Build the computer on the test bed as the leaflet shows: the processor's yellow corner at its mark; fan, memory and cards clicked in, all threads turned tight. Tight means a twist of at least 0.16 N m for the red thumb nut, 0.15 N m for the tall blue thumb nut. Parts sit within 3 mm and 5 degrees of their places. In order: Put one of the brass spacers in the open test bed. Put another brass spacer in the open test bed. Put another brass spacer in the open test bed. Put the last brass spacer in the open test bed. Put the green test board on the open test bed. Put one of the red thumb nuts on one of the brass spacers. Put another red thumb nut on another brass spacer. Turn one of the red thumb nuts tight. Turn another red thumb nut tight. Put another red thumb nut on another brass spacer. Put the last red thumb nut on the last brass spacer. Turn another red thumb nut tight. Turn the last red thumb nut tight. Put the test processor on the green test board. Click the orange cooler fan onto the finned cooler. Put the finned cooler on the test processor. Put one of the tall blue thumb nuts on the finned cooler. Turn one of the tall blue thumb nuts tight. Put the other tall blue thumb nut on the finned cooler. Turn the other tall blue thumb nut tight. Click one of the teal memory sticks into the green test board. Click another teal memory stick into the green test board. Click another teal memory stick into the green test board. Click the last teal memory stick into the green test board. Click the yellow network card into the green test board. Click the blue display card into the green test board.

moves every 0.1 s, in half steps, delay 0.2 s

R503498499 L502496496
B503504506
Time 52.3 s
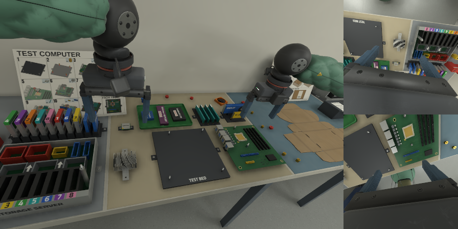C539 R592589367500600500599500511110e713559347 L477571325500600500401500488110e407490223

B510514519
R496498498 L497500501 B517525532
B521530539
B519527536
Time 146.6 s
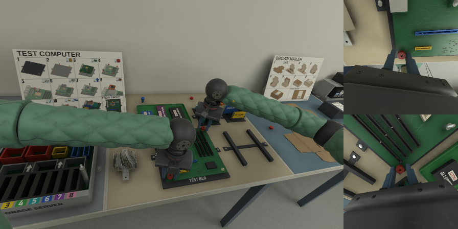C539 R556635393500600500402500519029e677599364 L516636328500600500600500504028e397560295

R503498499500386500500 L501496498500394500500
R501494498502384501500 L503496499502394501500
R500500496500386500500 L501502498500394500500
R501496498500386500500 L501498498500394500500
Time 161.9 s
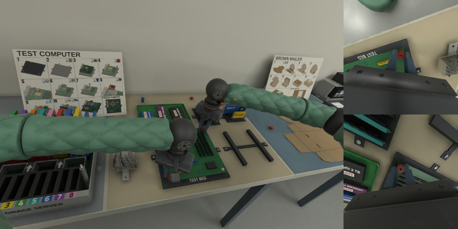C539 R556635393500600500576500435020e679586367 L516636327500600500407500536019e396571293

R498498499500616500500 L500498500500616500500
R498498499500616500500 L501498498500616500500
R499498497502612501500 L499498497500612500500e499484502
R499498497502598501500 L499498497500598500500
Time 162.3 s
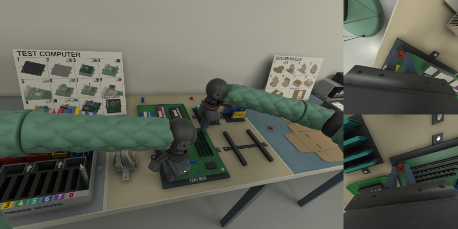C539 R556635393500600500508500400020e679589366 L516636327500600500460500592019e397567293

R499498497500592500500 L499498497500590500500
R499498497500588500500e491514500 L499498497500586500500
R499498497500586500500 L499498497500584500500
R499498497500586500500 L499498497499584502500
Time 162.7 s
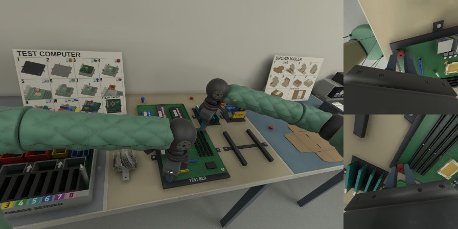C539 R556635393500600500439500421020e679593365 L516636328500600500532500595019e397565294

R499496497500584500500 L500498496499584502500e502490505
R499498497500584500500 L500498496500584500500
R499498497500574500500 L500498496500576500500
R499496497500496500500 L499498497500496500500
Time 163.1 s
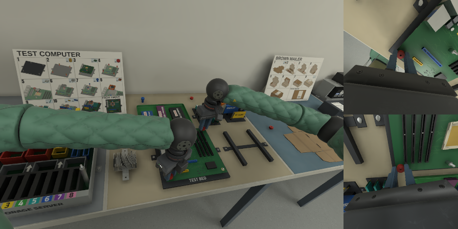C539 R556635393500600500405500470020e678595365 L516636328500600500580500561019e397563294

hold
hold
hold
hold
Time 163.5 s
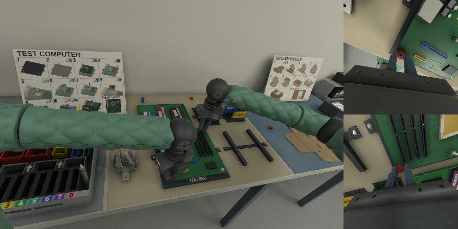C539 R557635393500600500402500483019e678596364 L516636328500600501587500549019e397563294

R501496498500512500500 L499498497500510500500
R501496498500522500500 L499498497500522500500
R501496498500530500500 L499498497500530500500e503492504
R501496498500528500500 L499498497500528500500
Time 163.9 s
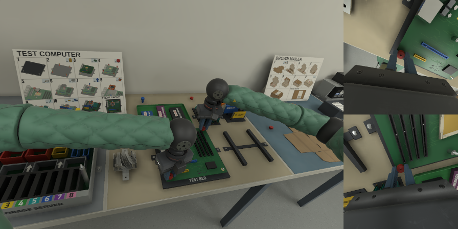C539 R557635393500600500401500487019e678596364 L516636328500600501589499546019e397563294

R499496497500520500500 L499498497500520500500
hold
hold
R501496498500502500510 L499498497499502502510
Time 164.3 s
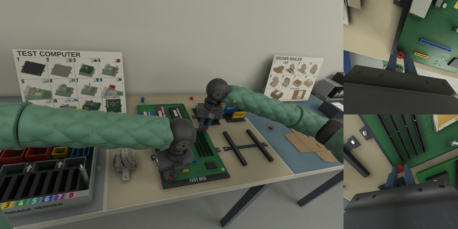C539 R557635393500600500400500502019e678598364 L516636328501600501595499532019e397561294

R501496498500502500509 L499498497499502502509
hold
hold
hold
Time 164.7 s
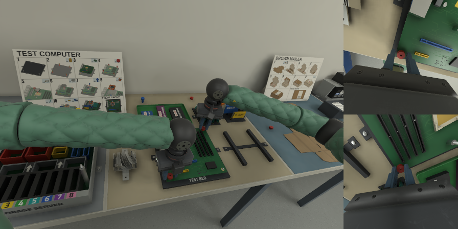C539 R557635393500600500400500502019e678598364 L516636328500600500595500531028e397561294

hold
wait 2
R501496498 L503494499
R505482498500498500500 L503478499
R515466501500490500500 L503462506502498501500
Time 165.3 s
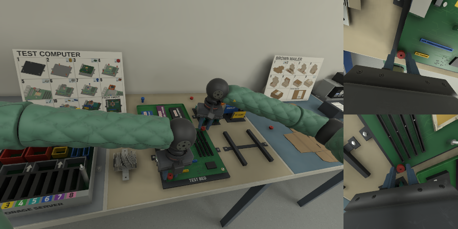C539 R557635393500600500400500503028e678598364 L516636328500600500595500531028e397561294

R554466509502468501500 L510450532500488500500
R595480517500446500500 L519448562500476500500
R624492523500432500500e595472453 L529456590500466500500
R627498525500426500513e595468449 L532472605500460500513
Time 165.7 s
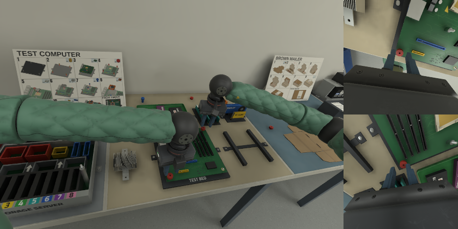C539 R561630394500600500400500493028e682595363 L517630331500600500594500534028e398558296

R629500526500424500500 L533484617500456500500
R628502523500424500500 L531490621500454500500
R628500523500424500500 L533492622502454501500e564500563
R624500523500426500500e572478441 L532496619503456499500e564500559
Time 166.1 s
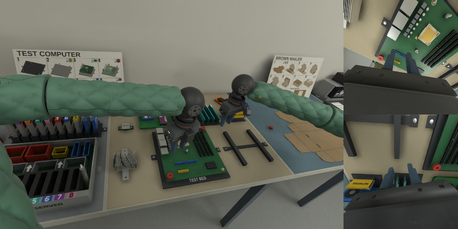C539 R587630399500600500416500445041e703588353 L523623352500600500582500558039e406554306

R626498524500424500500e569476439 L531496621503454499500
R626496524500424500500e564470439 L530496622503454499500
R626504522500424500500 L531502621502454501500
R625500526500424500500 L531498621502456501500
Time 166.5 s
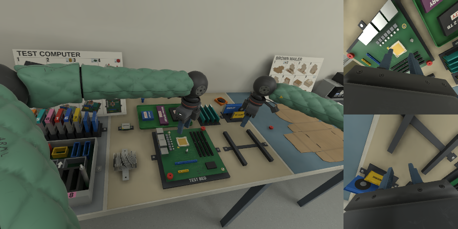C539 R613630405500600500456500410041e720582339 L529622377500600500559500581041e418553318

R627500525503422499500 L531496621503454499500e586514559
R622500522503426499500 L529498620503454499500e590512557
R608502519501436498500 L531498621503454499500e597510556
R585508516500448500500 L531500621502454501500e606518556
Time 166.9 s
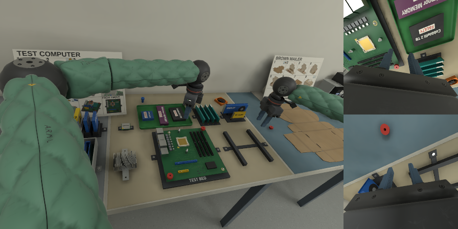C539 R639632411499600500509500400041e733577326 L536623403499600499530501595041e433555329

R552508509500466500500e507498490 L530496622502456501500e608514553
R528510503501482498500 L529500620503456499500e617514549
R507510499501492498500e494518508 L528508617503456499500e629524546
Re493502510 L530506618502456501500e644526545
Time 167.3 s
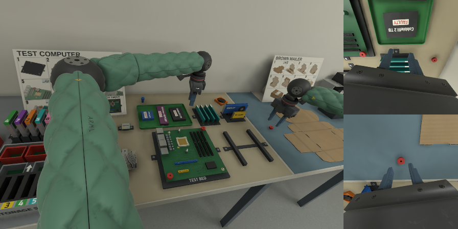C539 R658633415499600500545500411041e739573317 L542622429499600499497501600041e452556340

R499494497500500500500 L529514611502458501500e653528541
R498500495 L525530593502462501500
L518534573503472499500
L510538549503480499500
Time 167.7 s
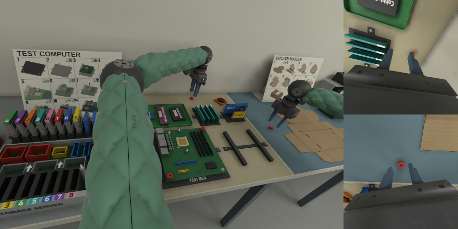C539 R659635415500600500548500412041e740574317 L548625453500600499467501594041e477559348

L501534523504490502500
L499524506504496502500
L498512499
hold
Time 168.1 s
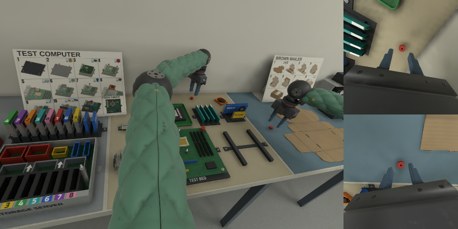C539 R659635415500600500548500412041e739575317 L551633465500600499452501588041e494565351

L499498497500500500500
hold
hold
R498508499 L496508495
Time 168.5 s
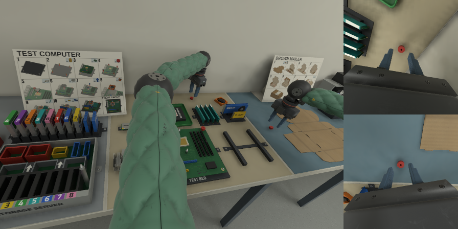C539 R659635415500600500548500412041e740575317 L551635466500600500452500588041e495566351

R498520499 L494520494
R499528497 L493528496
R499526497 L495526497
R499518497 L498518495
